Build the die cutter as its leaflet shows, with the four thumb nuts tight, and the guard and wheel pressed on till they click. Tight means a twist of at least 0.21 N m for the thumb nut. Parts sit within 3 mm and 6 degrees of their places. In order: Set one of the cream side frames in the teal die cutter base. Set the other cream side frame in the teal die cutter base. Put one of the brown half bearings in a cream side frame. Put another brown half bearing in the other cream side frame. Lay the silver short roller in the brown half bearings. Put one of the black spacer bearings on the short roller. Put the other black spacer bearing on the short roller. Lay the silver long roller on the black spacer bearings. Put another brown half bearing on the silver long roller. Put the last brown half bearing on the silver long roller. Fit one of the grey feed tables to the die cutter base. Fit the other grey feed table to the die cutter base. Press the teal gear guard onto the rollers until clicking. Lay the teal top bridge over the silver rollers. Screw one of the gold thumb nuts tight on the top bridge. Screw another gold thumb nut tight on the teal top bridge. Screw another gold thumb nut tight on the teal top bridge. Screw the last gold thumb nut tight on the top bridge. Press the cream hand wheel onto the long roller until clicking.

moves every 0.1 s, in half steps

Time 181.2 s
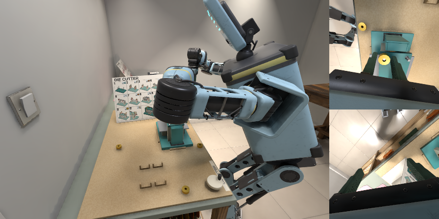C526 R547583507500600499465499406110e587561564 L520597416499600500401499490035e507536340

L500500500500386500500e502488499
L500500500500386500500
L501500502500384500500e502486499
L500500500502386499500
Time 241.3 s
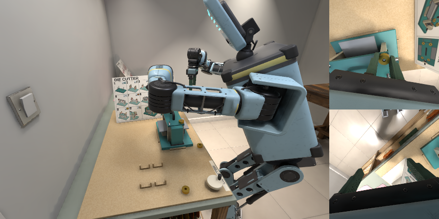C526 R547583507500600499465499406110e587561564 L499598453501600499526501597026e498547375

L499498498500548500500
L499498498500536500500
L499498498500522500500e501494502
hold
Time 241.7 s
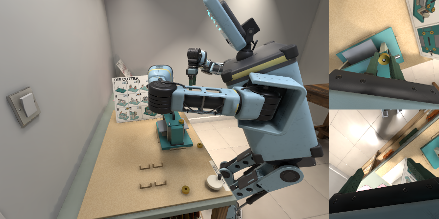C526 R547583507500600499465499406110e587561564 L499598453500600499549500587027e498547375

hold
L499500498500522500500
L499500498500538500500
L499500498500536500500
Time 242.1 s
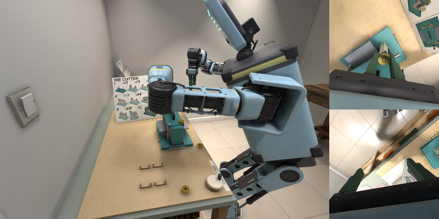C526 R547583507500600499465499406110e587561564 L499598453500600499563500578027e498547375

L499500498500528500500
hold
L499500498498506501500
hold
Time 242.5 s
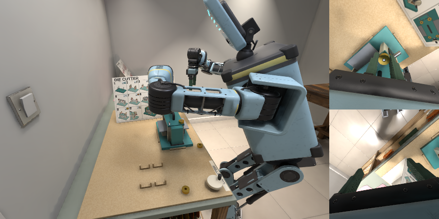C526 R547583507500600499465499406110e587561564 L499598453500600499570500572027e498548375

hold
L499500498500528500500
L499500498500552500500
L499500498500548500500e500498500
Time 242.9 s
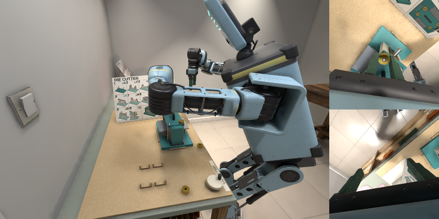C526 R547583507500600499465499406110e587561564 L499598453500600499585500553026e498548375

L497500499500534500500
L497500499500518500500
hold
hold
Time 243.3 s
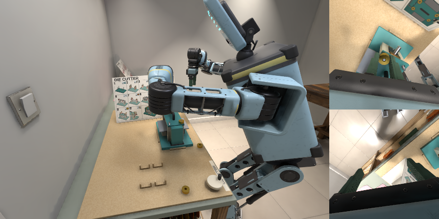C526 R547583507500600499465499406110e587561564 L499598453500600499590500544025e498548375

L499500498500502500515
L499500498500502500513
hold
hold
L501494502
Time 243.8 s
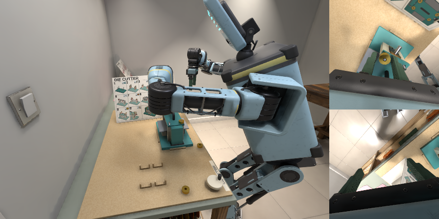C526 R547583507500600499465499406110e587561564 L499598452500600499590500543038e498548375

L500468500
L500440500
L500432500
L500442500e506462505
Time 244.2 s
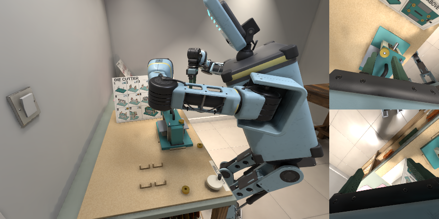C526 R547583507500600499465499406110e587561564 L499587452500600499590500543038e499543375

L500464500e504476505
Le501494504
hold
hold
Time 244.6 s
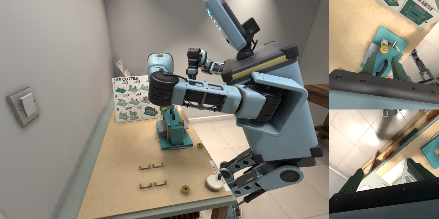C526 R547583507500600499465499406110e587560564 L499583452500600499590500543038e499540376

hold
hold
B500499501
B498496502
B496492504
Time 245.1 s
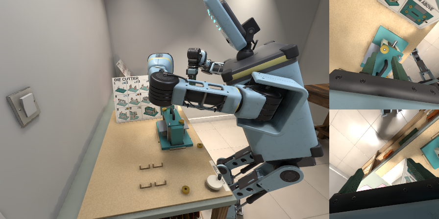C526 R547583507500600499465499406110e587560564 L499583452501600499590500544038e500540376

B494487507
B492482509
B491479511
L501500502 B489475513
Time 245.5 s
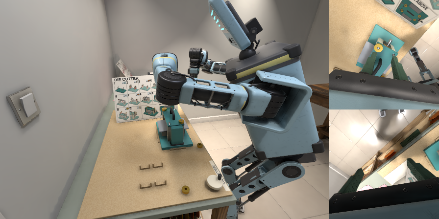C526 R550583511500600499468499405110e589560569 L504583455501600499589500546038e507540378

B488472515
B487470516
B486467517
B484465518
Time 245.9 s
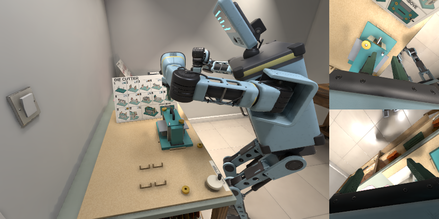C526 R556583518500600499473499404110e592560578 L513583460501600499586500550038e519540384

B484464519
B484464519
B484463519
B484463519
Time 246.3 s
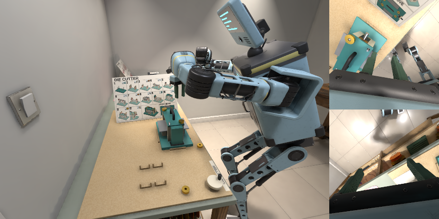C526 R563583527500600499478499402110e595560589 L523583467501600499583500555038e534540391

B485464519
B485465518
B486468517
B487470516
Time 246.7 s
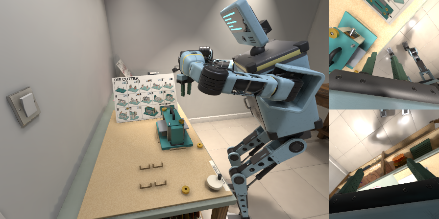C526 R569583536500600499484499401110e598560600 L533583474501600499580500560038e548540398

B488473515
B489476513
B491480510
B493484508
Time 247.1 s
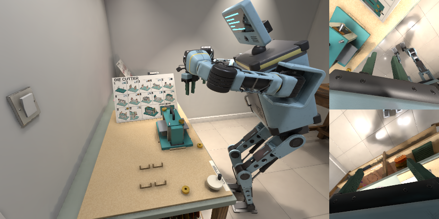C526 R573583543500600499488499401110e599560607 L540583479501600499578500563038e557540404

B495488507
B496492505
hold
hold
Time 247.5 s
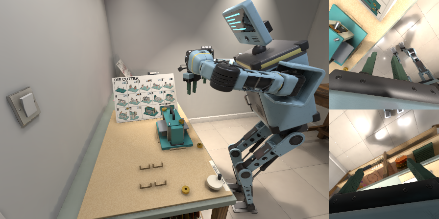C526 R575583545500600499489499401110e599560610 L542583481501600499577500564038e561540406

hold
hold
hold
hold
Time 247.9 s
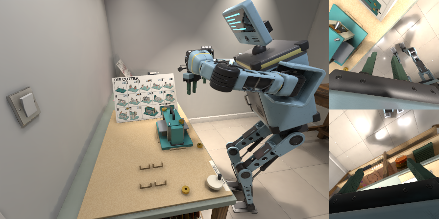C526 R574583544500600499489499401110e599560610 L541583480501600499577500564038e561540406

hold
hold
L496502472500478500514
L491502442500454500500
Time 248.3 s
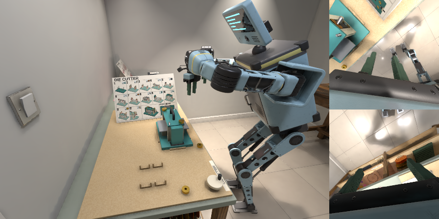C526 R574583545500600499489499401110e599560610 L541583476501600499569500573048e561540404

L484504415500432500500
L482506395500416500500e531504411
L480508387500410500500e540502406
L479506383500406500500e546502411
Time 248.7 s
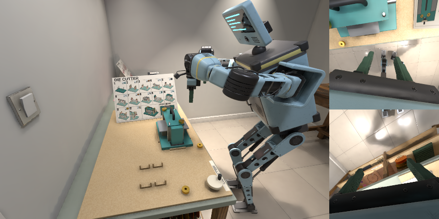C526 R574583545500600499489499401110e599561610 L536585453501600500511500599052e568542386

L481504383500406500500e548506418
L481506383500406500500e552508423
L479508383499406498500e552506432
L479506383499404498500
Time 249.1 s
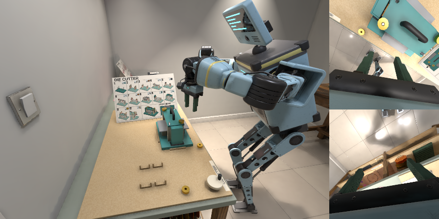C526 R574583545500600499489499401110e600560610 L532586430500600501450499587052e579543368

L481506383497404499500
L481504383498406501500
L479506383498406501500
L479508383500406500500e540504467
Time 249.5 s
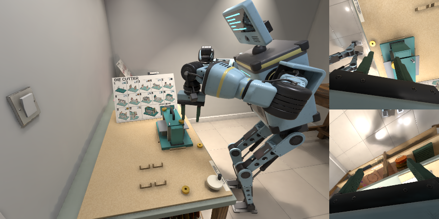C526 R575583545500600499489499401110e600560610 L527587401500600501402500522052e590546358

L479506383500406500500e535500472
L479506383498406501500
L481508383497406499500
L481506383498406501500
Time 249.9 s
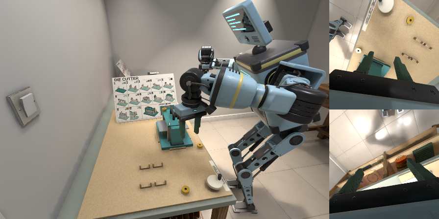C526 R575583545500600499489499401110e599560610 L523588378500600501409500459052e596547353

L481508384498406501500
L479514385500406500500e496500501
L480536395500406500500e491502505
L483560411498406501500
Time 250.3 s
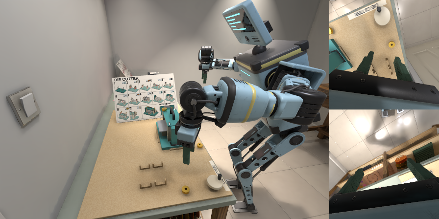C526 R575583545500600499489499401110e599560610 L518594350500600501468501405052e596548353

L488584441497410499500
L492594469498416501500
L497582490498434501500
L500558500500454500500
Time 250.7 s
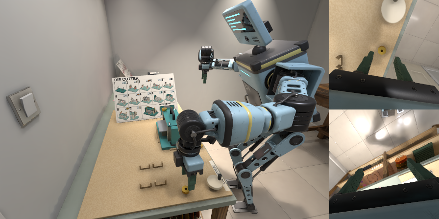C526 R574583545500600499489499401110e599561610 L517613344501600500525500403052e594554354

L499530503501476502500
hold
L500500500
L500500500500500500500
L500504500
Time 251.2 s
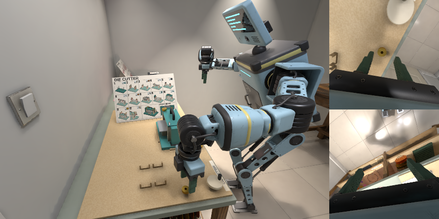C526 R575583545500600499489499401110e599561610 L517615344500600500531501405052e594555354

L495522504
L494542506
L495550506
L497542503498500501500e489508505
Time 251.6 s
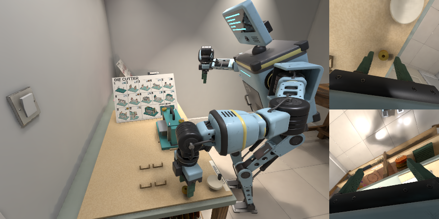C526 R574583545500600499489499401110e599561610 L516621345500600501531500405052e592558355

L498524501
L500506500500500500500
hold
L500500500500500500461
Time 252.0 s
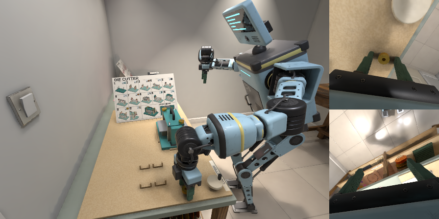C526 R575583545500600499489499401110e599560610 L516626345500600500532500405052e592558356

hold
L500500500
hold
hold
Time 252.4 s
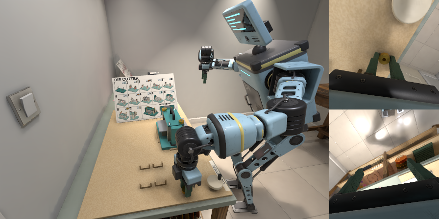C526 R574583545500600499489499401110e599560610 L516626345500600500532500405027e592558356

hold
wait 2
L501474502500492500500
L501444502500482500500
L499418504500462500500
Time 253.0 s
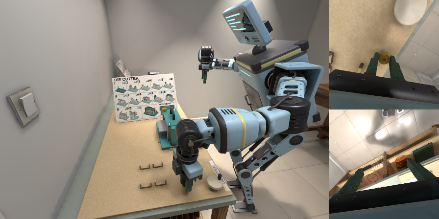C526 R574583545500600499489499401110e599560610 L516620345500600500538500407027e593556355

L498404513500442500500
L493404540500432500500
L490416568500430500500e490466507
L485444593500430500500e483474514
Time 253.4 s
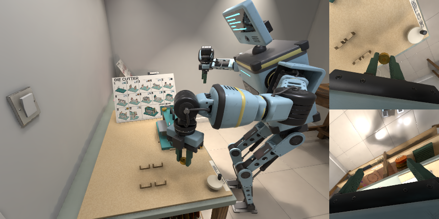C526 R575583544500600499489499401110e599560610 L514600354500600499577500436027e592549355

L481468608502426499500e477484520
L481484615502426499500e470490524
L481490615500428500500e469494528
L483490616500428500500e461492535
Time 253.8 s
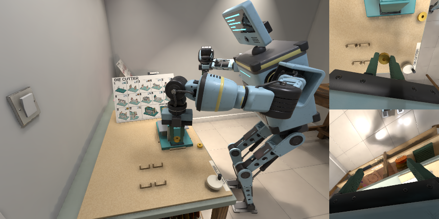C526 R574583545500600499489499401110e599561610 L510594382500600499600500493027e586547361

L482488617502428499500e459486542
L481494615502428499500
L481492608500432500500
L486492590500444500500
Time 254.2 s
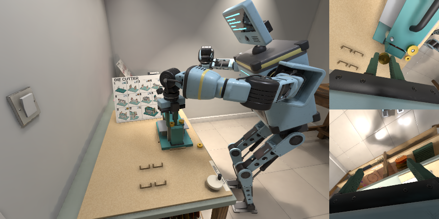C526 R574583545500600499489499401110e600560610 L506592406501600500590500543027e577545371

L491494566501458502500
L496496535501476502500
hold
L500500500
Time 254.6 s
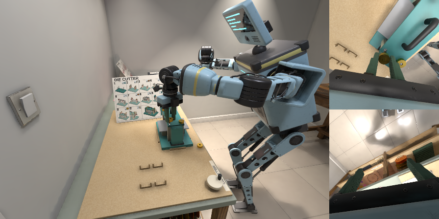C526 R575583545500600499489499401110e600560610 L506592413500600500582500557027e574544375

hold
hold
L497502503500492500500
L494504508502486499500
L493502511502484499500
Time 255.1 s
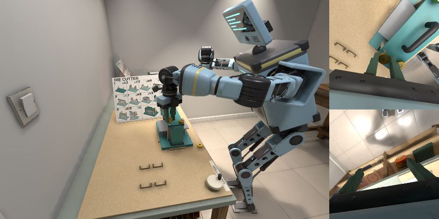C526 R575583545500600499489499401110e600560610 L505592414500600500579500561027e573545376

L494502508500484500500
L497502505
hold
L500502500
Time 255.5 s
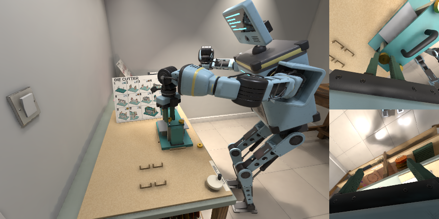C526 R574583545500600499489499401110e600560610 L504593415500600500575500566027e572545377

L500504500
hold
L500502500
L500502500
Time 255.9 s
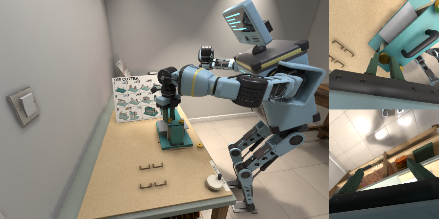C526 R574583545500600499489499401110e600560610 L504593415500600500575500566027e572545377

L500504500
hold
L500502500
L500502500
L500504500
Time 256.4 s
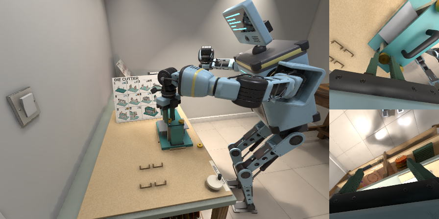C526 R575583545500600499489499401110e600560610 L504594415500600500575500566027e572545377

hold
hold
hold
L500504500
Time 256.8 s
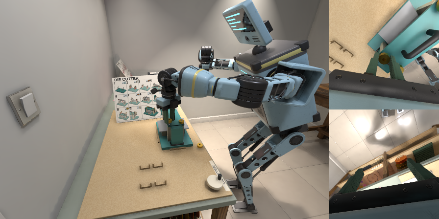C526 R575583545500600499489499401110e600560610 L504594415500600500575500566027e572546377

L500506500
L500506500
L500506500
L500506500
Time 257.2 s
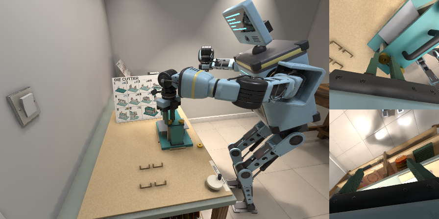C526 R575583545500600499489499401110e600560610 L504596415500600501575500566027e572546377

L498506501
L498506501
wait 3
L498508501
hold
L500506500
hold
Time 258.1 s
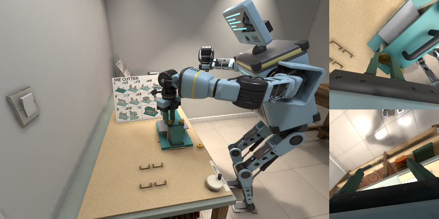C526 R575583545500600499489499401110e600560610 L504596415500600500575500566027e572546377

L499506498
L497506499
hold
L496508499
hold
L496506501
hold
L497508503
hold
L499506504
